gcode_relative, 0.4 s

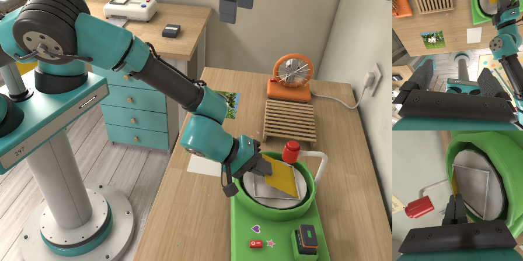R 829 54 110, 79 37 -50, -45 -21 -87, 0. L 649 215 420, 0 0 -100, 0 -100 0, 94. Camera 933 -501 706, -36 66 -66, 87 49 1

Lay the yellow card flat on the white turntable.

T1 G91 G1 X0.0 Y0.0 Z0.0 A0.0 B0.0 C0.0 S30.0
